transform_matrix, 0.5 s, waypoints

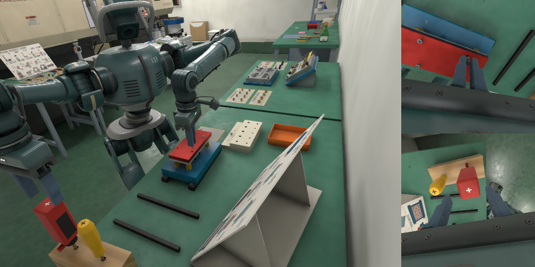R 493 -444 252, 0 1 -100, -88 -48 0, 62. L 440 -32 149, 0 0 -100, 50 -86 0, 8. Base. Camera 963 -400 565, -67 53 -52, 65 75 -9
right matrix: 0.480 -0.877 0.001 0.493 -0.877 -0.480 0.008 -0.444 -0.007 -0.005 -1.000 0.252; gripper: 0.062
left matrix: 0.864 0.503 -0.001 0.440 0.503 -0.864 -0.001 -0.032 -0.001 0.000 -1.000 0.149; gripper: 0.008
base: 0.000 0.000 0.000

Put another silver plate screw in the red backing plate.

right matrix: 0.473 -0.881 0.001 0.493 -0.881 -0.473 0.012 -0.444 -0.011 -0.006 -1.000 0.252
left matrix: 0.865 0.503 -0.004 0.439 0.503 -0.865 0.000 -0.030 -0.004 -0.002 -1.000 0.139; gripper: 0.006
